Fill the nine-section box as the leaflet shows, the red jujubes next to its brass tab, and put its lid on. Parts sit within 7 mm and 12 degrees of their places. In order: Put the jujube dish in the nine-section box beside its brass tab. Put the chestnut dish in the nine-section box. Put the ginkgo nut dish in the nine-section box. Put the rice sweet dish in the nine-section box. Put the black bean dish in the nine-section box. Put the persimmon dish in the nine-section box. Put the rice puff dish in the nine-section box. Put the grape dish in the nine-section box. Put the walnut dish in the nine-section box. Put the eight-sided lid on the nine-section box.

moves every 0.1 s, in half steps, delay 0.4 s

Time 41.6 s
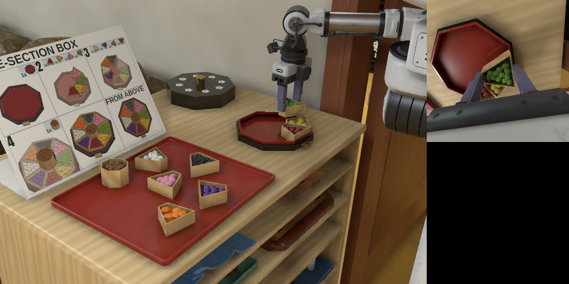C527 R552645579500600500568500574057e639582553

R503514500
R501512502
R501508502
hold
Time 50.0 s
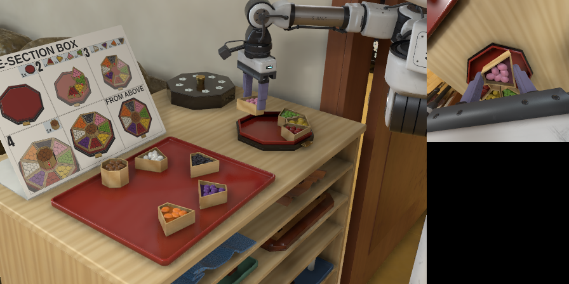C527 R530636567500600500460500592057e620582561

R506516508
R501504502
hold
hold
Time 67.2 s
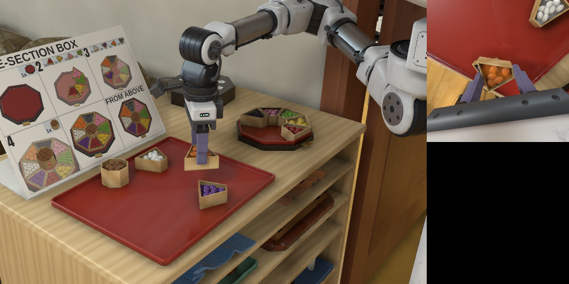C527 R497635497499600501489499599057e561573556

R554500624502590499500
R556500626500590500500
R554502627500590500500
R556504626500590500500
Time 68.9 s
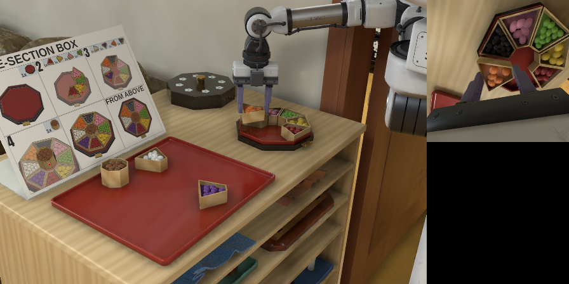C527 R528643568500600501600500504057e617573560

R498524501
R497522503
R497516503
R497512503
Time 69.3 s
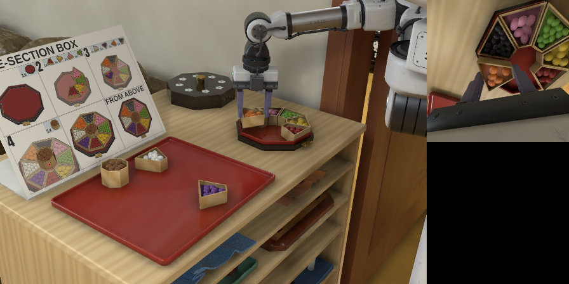C527 R528646568500600501600500504057e617574560

R497510503
R498510501
hold
hold
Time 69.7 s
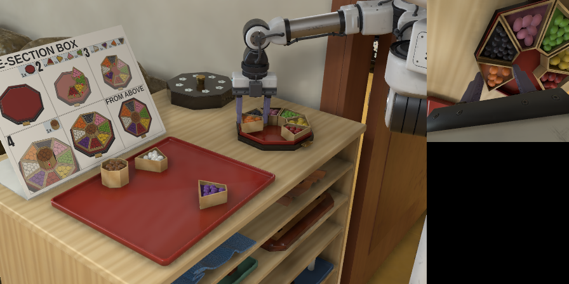C527 R527650568500600501600500504057e616576561

R497502500
hold
hold
R500500500500500500500
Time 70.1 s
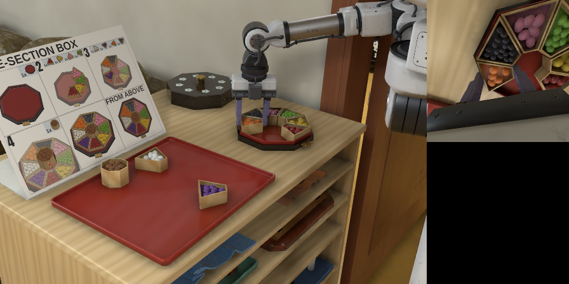C527 R527651568500600501600499504057e616577561

hold
hold
hold
R500500500500500500515
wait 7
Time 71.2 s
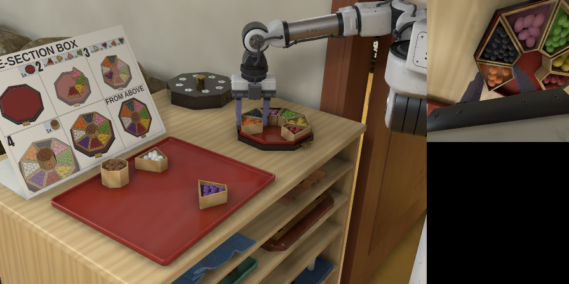C527 R527651568501600501600499504059e616577561

R499482498498500501500
R492462494
R471446478501504502500
R446446454500510500500
R419460432500520500500
R405478421500532500500
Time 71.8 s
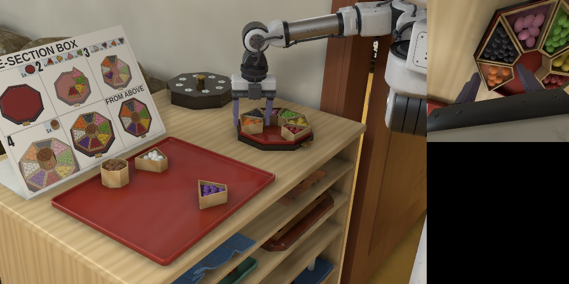C527 R527651568501600500600499504072e616576561

R397492414500538500500
R397498414498540501500
R398500413498540501500
R400500414498540501500
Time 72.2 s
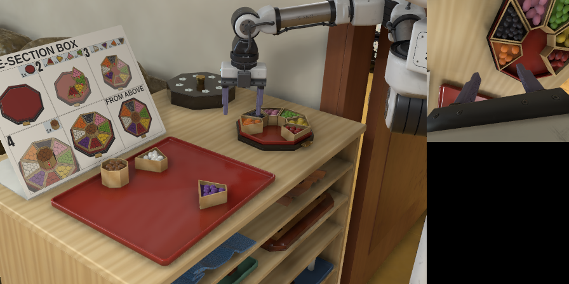C527 R518641561500600501600500497072e608571561

R397502414500540500500e384502477
R398504416500538500500
R406510419500534500500
R417512429500528503500
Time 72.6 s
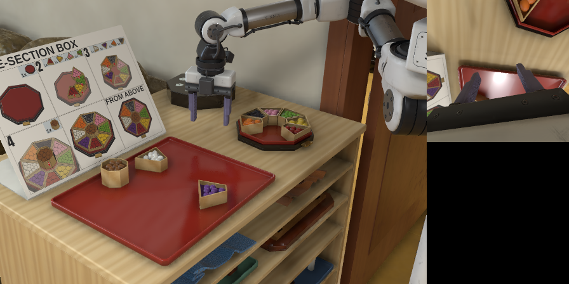C527 R498640544500600501595500470072e585567560

R441520448500518503500
R460522468
R481516487500502500500
R493506495
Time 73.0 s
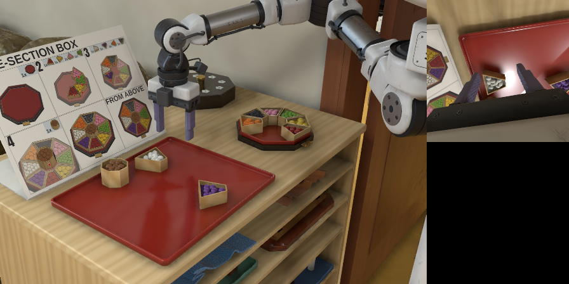C527 R478640527500600501584500446072e562568555

hold
hold
hold
R500512503500498500500
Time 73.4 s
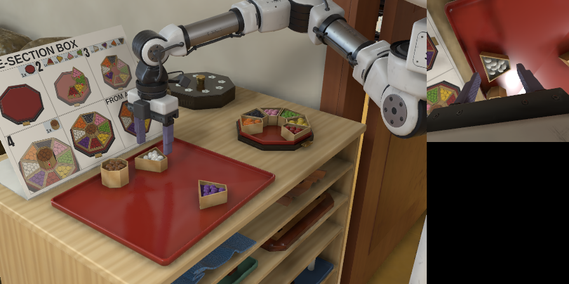C527 R468644519500600501580501440072e552570550

R501526504
R501532504500498500500
R501528502
R500522500
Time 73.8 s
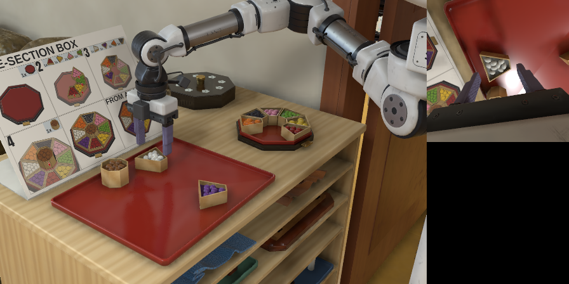C527 R468644519500600501580501440072e552570550

R500520500
hold
R500506500
hold
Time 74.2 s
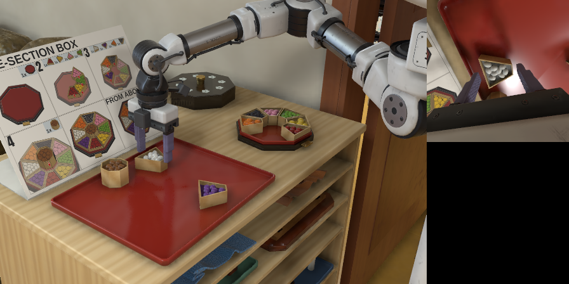C527 R469650520500600501580501441072e552573551

hold
R500500500500500500481
hold
hold
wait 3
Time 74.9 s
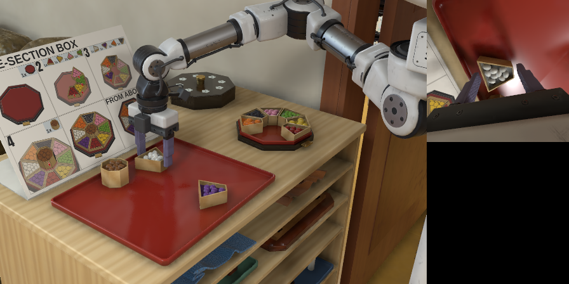C527 R469652520500600501580501441072e551574551

R500488500
R500468500
R511442507500498500500
R528420518500494500500
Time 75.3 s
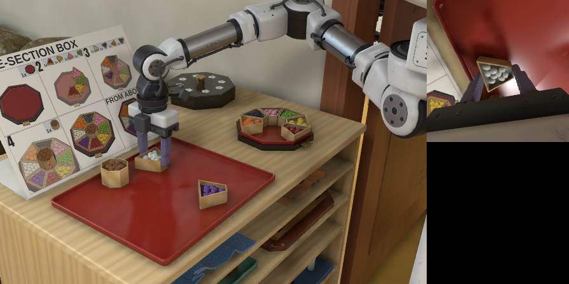C527 R469652520500600501580501441057e551574551

R558422535500476500500
R588444552500448500500
R611474567500426500500e620500543
R618490573502416499500e628514541
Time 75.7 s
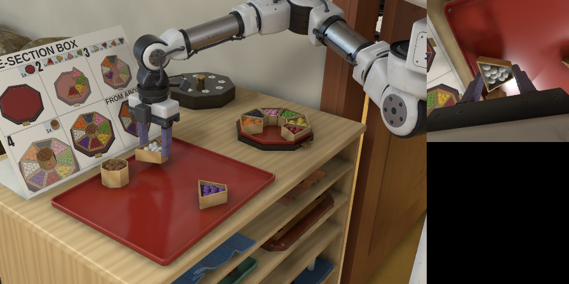C527 R470644521500600501581501441057e553571551

R618498573500412497500
R618500573500410497500
R618502573502410499500
R620506572500410500500
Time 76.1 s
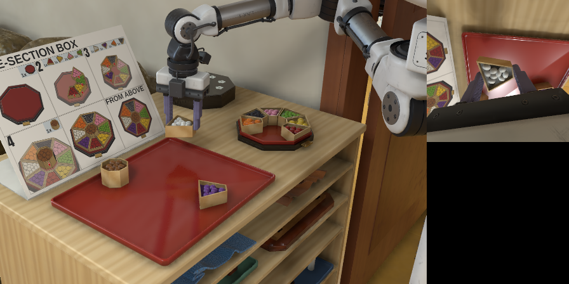C527 R488635531499600501597501475057e571565557

R616512567500416497500
R605522563500428497500
R584530550502450499500
R554536533500474500500
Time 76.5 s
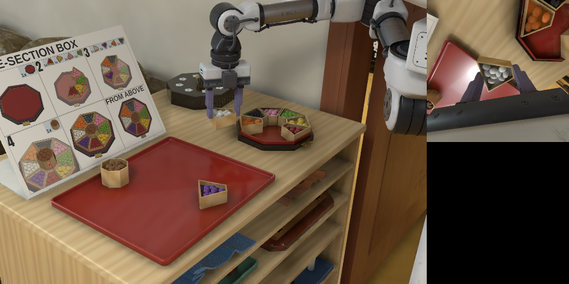C527 R511635546499600501593500536057e597570562

R526528515500490500500
R508516506
hold
hold
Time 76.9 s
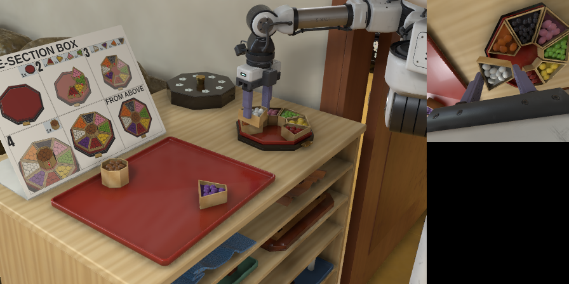C527 R530639557500600501570500572057e619576560

hold
R502508499
R503518497
R503526497
R502526499
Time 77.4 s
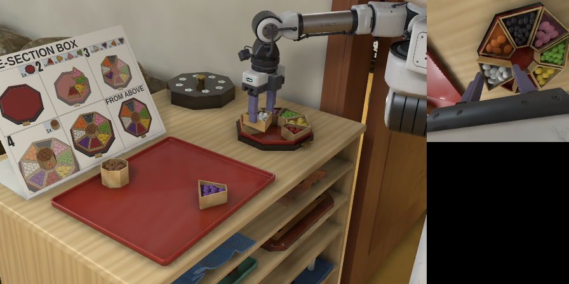C527 R532642558500600501568500573057e623578560

R499524498
R497520500
R496516501
R496512501
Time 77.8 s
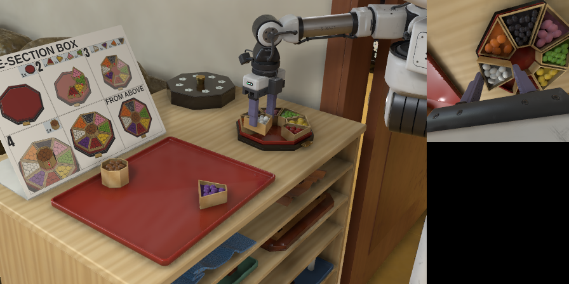C527 R533645558500600501568500573057e623580560

R497510500
R499510498
hold
hold
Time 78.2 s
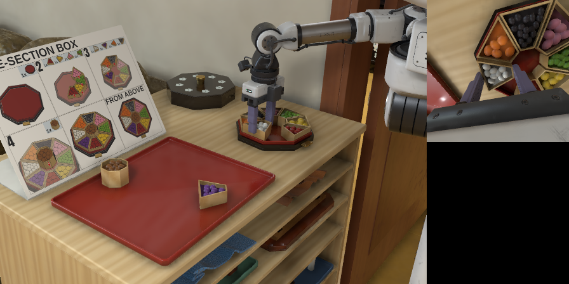C527 R532649558500600500568500573057e622582560

hold
R500500500500500500515
hold
hold
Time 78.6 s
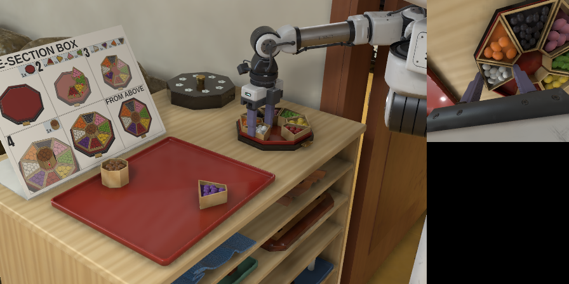C527 R532651558500600500568500573057e622583561

hold
hold
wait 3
R499482498
R496460493
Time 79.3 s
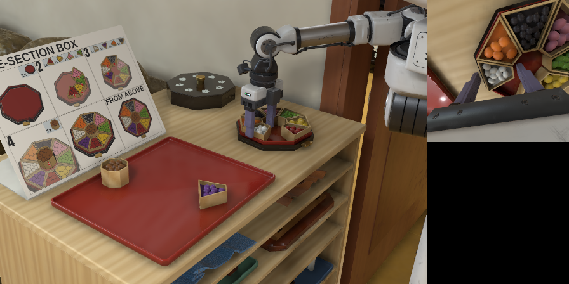C527 R532651558500600501568500573072e622583561

R486444465500504500500e484476500
R472446432500510500500
R458462400500522500500
R451480385500534500500
R448494376500542500500
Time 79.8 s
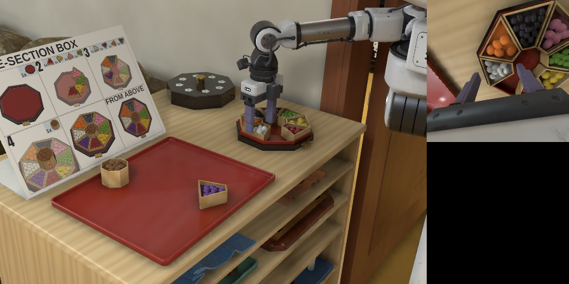C527 R531646557500600501568500573072e622581560

R447498375497544500500
R449500373497544500500
R447500375498544501500
R449502373500542500500
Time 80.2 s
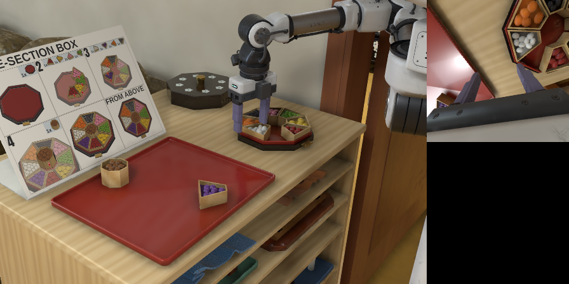C527 R523640537500600501580499560072e612575562

R448504376498542501500e377502483
R452508384498538501500e378526482
R458514397498532501500e389526476
R468520425500520500500
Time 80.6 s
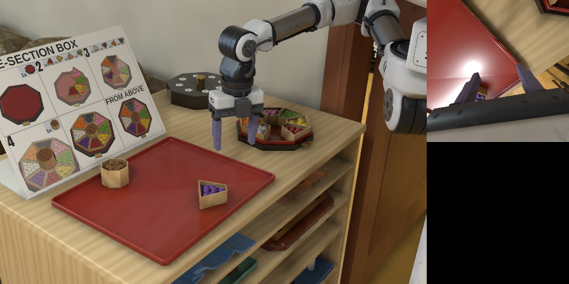C527 R513640512500600501594500534072e591568561

R480522451
R490516479
R498506494498500501500
R500500500
